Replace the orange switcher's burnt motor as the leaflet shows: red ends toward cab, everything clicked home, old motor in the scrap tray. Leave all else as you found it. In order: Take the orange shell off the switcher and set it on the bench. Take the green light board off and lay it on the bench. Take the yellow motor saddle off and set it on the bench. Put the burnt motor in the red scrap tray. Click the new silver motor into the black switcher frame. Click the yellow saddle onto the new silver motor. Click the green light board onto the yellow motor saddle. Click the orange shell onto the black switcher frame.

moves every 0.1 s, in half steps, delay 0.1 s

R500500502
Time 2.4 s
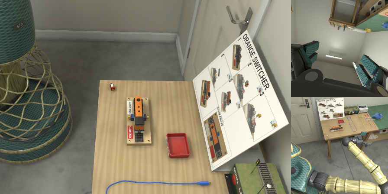C548 R385628372503507400600493503112e272630383

B500500505
B500500518
B500500534
R506498501 B500500548
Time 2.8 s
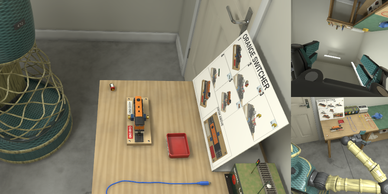C548 R394628375509507401599493508112e281631380

R507498503 B500500559
B500500565
B500500565
B500500562
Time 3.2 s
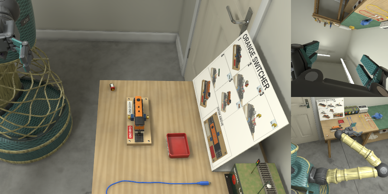C548 R428628390527507404596493527112e316630374

B500500553
B500500540
B500500523
R496498499
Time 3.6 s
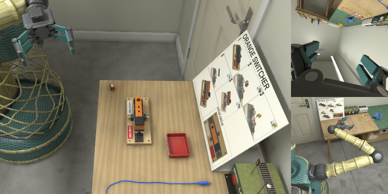C548 R447628404539507408592493538112e338629373

R493500497
R496500499
hold
hold
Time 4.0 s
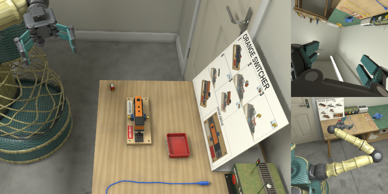C548 R447628403539507408592493539112e338631373

hold
R505506503502498508460e508508498
R513514505504496518460e514510497
R526526509505490534460e515498501
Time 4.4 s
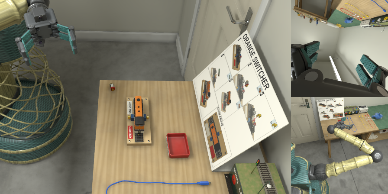C548 R448629404540510409592498540094e339632372

R537536513508484547473
R544542513509478555500
R546544515509474555500
R546546515509468555500
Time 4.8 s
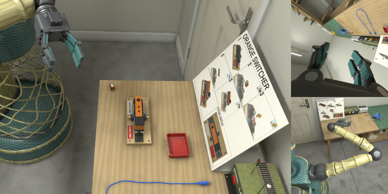C548 R457638406544532416579530554068e342627374

R544546515509464553500
R544546517509460551500
R546546517508458547500e517520494
R548546517507454545500e518528490
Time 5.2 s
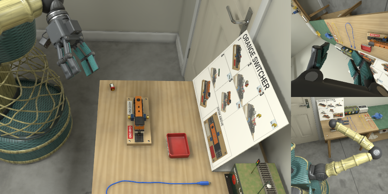C548 R467648410549555432545551574068e345627374

R548548515505450544500
R546544515505448542500
R547544519502446540500
R548544517502444540500
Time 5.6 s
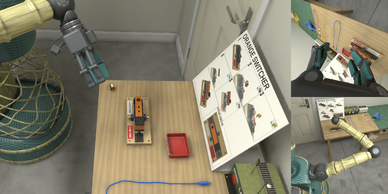C548 R478659413549573453496556583068e349628374

R550544516500440541500
R548540517500440541500
R548540517500438541500
R548538517500436541500
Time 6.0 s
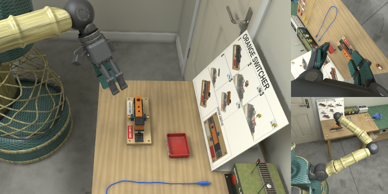C548 R489669416539588474443546569068e359623377

R548536515500436541500
R548534517502438538500
R546532517504436538500
R544532515506436538500
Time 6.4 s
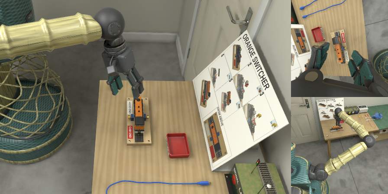C548 R499676419519598490408521532068e376618383

R544534513509438533500
R533542512509452525500
R520550508507468515500
R509542504504484507500
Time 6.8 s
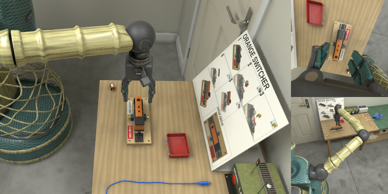C548 R507686422501600500400501496068e391620388

R503526504500494502500
R500510502
hold
hold
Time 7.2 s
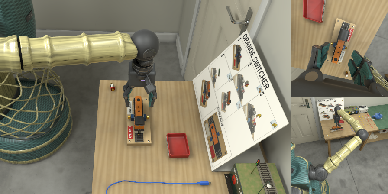C548 R507690422500600500400500494068e392621388

hold
hold
R501498504
hold
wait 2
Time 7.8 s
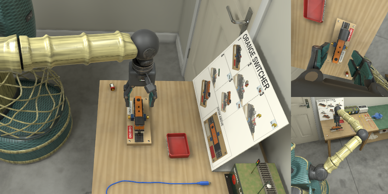C548 R507690422500600500400500494068e392621388

R500512500500500500474
R500526502
R500542502
R500552500
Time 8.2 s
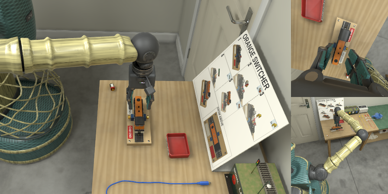C548 R507695422500600500400500494042e393623388

R500542500
R500524500
R498510502
hold
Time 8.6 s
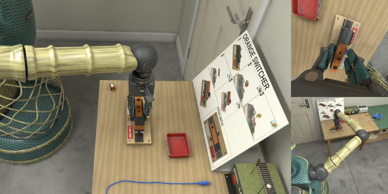C548 R507702422500600500400500494042e394625387

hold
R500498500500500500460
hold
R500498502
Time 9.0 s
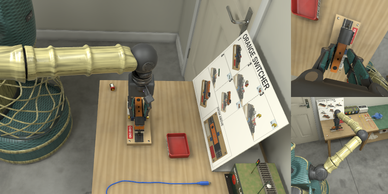C548 R507702422500600500400500494023e394625387

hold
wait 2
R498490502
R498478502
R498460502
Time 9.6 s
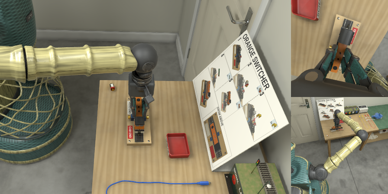C548 R507701422500600500400500494023e394625387

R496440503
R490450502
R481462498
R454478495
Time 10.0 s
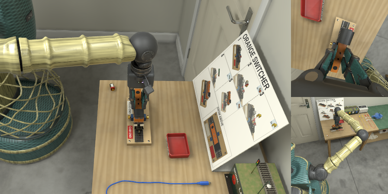C548 R505690422500600500400500494022e390621387

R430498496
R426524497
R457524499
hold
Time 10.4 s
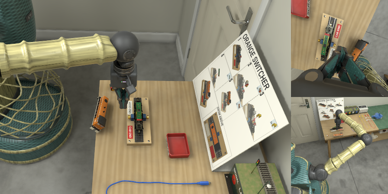C548 R492693421500600500400500494000e379625381

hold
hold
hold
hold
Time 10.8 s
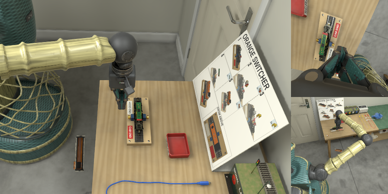C548 R492693421500600500400500494000e379625381

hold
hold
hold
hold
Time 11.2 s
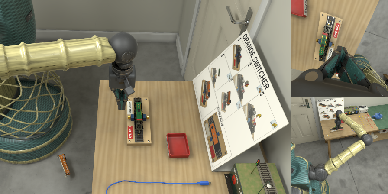C548 R492693421500600500400500494000e379625381

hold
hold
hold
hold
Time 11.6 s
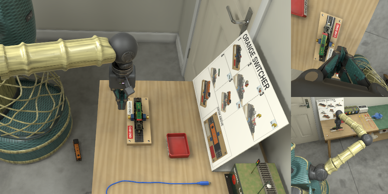C548 R492693421500600500400500494000e379625381

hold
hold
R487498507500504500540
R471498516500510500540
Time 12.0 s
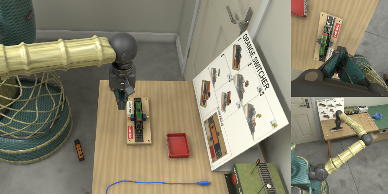C548 R491693422500600500400500495000e378625381

R444498528500520500540
R422498539500528500534
R409498545500530500500
R404498549500532500500
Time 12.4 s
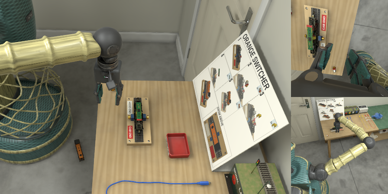C548 R476693429501600500401501514051e367627377

R403504547500536502500
R403514547500538502500
R407526546500540502500
R413540543500542502500
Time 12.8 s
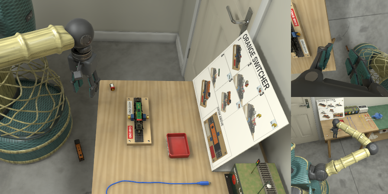C548 R455696439501600499409501541051e354632373

R422558539502544502500
R434572534502544502500
R446586527500544502500e483544487
R459594521500542502500e494542491
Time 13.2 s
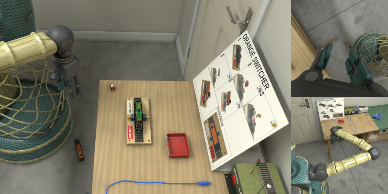C548 R440712446501600500428501569051e348642370

R471600516500538502500
R480602510500536500500
R484604510500536500500
R485604507502534500500
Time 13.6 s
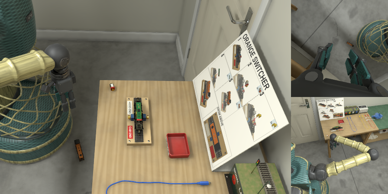C548 R435735449500600500450500587051e351647369

R485602507500534500500
R486604509500534500500
R486604513500534500500e543522501
R487604515500534498500e549522502
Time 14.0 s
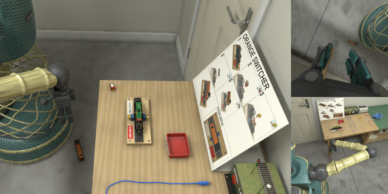C548 R432758451499600500474500597051e359650369

R487604517500534498500e561524508
R488602519500534500500
R488600523500534500500
R489600527500532498500
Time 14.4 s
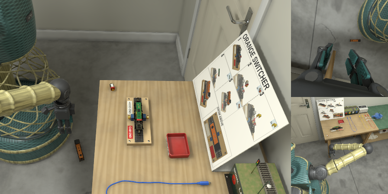C548 R429781455499600500500500600051e375656372

R490600531502532498500
R490598533502532498500
R491598535500532500500e564574522
R492598538500532500500
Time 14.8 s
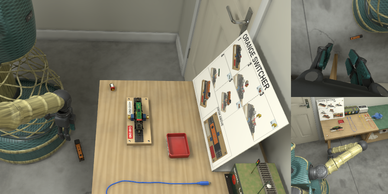C548 R427804462499600500525500597051e391669377

R492598542500532498500
R495596544500530498500
R493594546500530498500
R494594550500530498500
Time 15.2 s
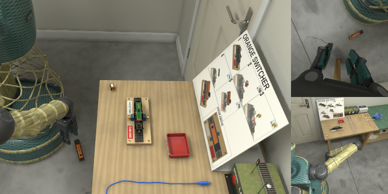C548 R425825472499600499547501588051e404688384

R496592552502528498500
R496590552502528500500
R494590552500528500500
R495592554500528498500
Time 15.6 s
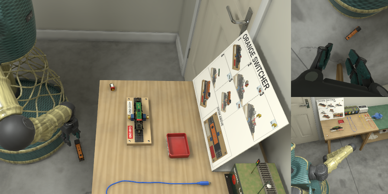C548 R423846484499600500565501576051e411709394

R497592554500528498500
R497592554500528498500
R497590554500528498500
R494590552500528498500
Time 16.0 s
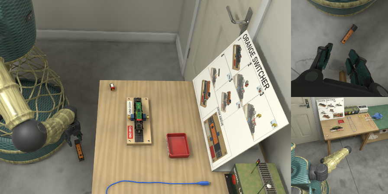C548 R422867496499600500580501560051e413729406

R496590552500528498500
R496590552502528498500
R496592550502526500500
R497592544500524500500
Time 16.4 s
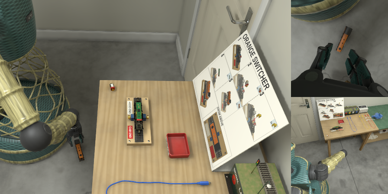C548 R421887507499600500591500542051e411748419

R498582529500516498500
R497568515500508498500
R501548506
R502528502
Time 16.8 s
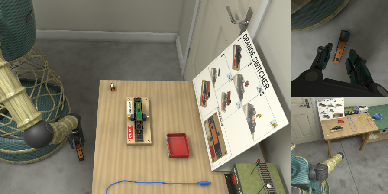C548 R421903512500600500594500534051e408759429

R500512500
hold
hold
hold
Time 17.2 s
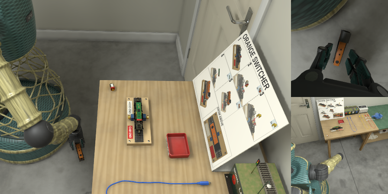C548 R421904512500600500594500534051e408760430

hold
hold
hold
R502500498
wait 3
R502512500500500500491
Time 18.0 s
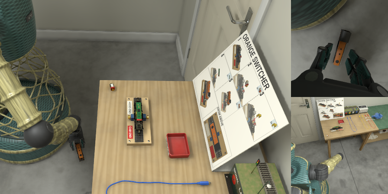C548 R421904511500600500594500534051e408759430

R506526501
R506536501500498500500
R504540499
R502534500
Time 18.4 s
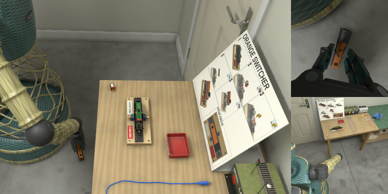C548 R422912511500600500594500535042e408763434

R502522500
R500510500
hold
hold
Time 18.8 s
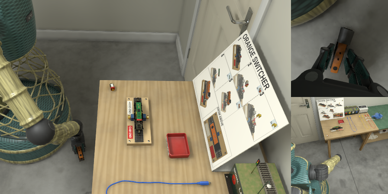C548 R422915511500600500594500535042e407765436

R500500502500500500460
hold
hold
hold
hold
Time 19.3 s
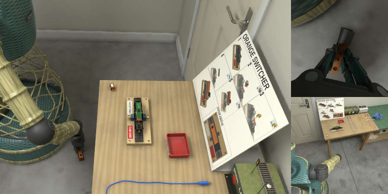C548 R422915511500600500594500535023e407765436

hold
R500484500
R500466498
R502440498500498500500
R501418496500496500500
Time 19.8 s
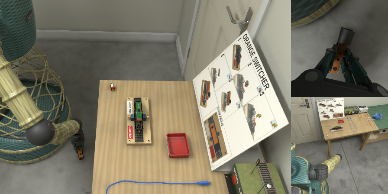C548 R422910511500600500593500536023e408761431

R501404485500492500500
R503400473500486500500
R504402462500480502500
R505404454500474502500
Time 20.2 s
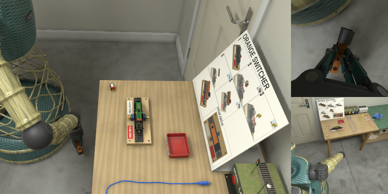C548 R422889507501600500590499543023e411747418

R504408448500472502500
R503408446498472502500
R505408446498470502500
R505408446500470500500
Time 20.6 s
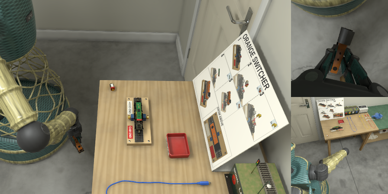C548 R423868496501600500579499561023e413728405

R503408446500470500500
R505408444498470502500
R507408445498470502500
R505408446500470502500
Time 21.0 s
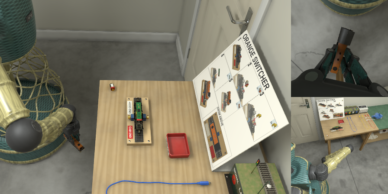C548 R424848484501600500564499577023e411707394

R503408446500470502500
R505408446498470500500
R506406448498470500500
R506406452500470502500e458408466
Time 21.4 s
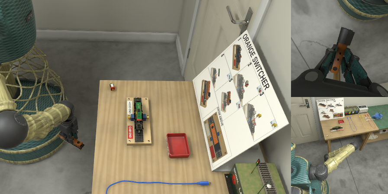C548 R425827473501600500544499590023e404686384

R507404454498468502500e450412465
R507402456498468500500e449414470
R508402462500468500500e446414476
R511402463500468502500e443420479
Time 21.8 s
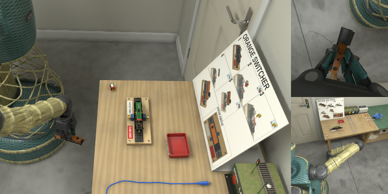C548 R427805463501600501522499598023e392667377

R511402465498468502500
R510398467498468500500
R510394471498468500500
R511396475498468502500
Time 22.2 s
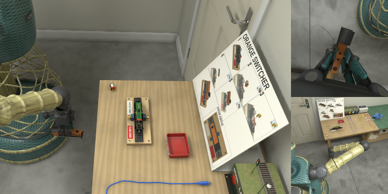C548 R428784455501600501498499600023e376652373

R514396479498468502500e432462489
R514396481500466500500
R513396485500466500500
R514394487498468500500
